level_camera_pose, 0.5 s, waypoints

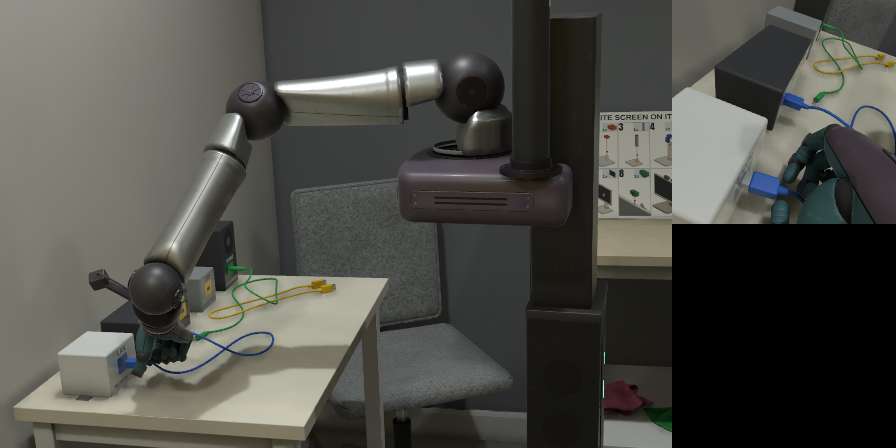R -349 589 1366, -36 93 9, 24 0 97, 8, tips 18 30 106, 18 63 108, 6 44 77, -10 40 66, -21 40 59. Base. Camera 615, -1 25 97, 100 5 0
R413647591464593509524500597008t500500500i500500500m500500500r500500500l500500500 B500500500

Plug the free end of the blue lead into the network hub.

R413646591464593509524500597009t500500501m500500498l500500501
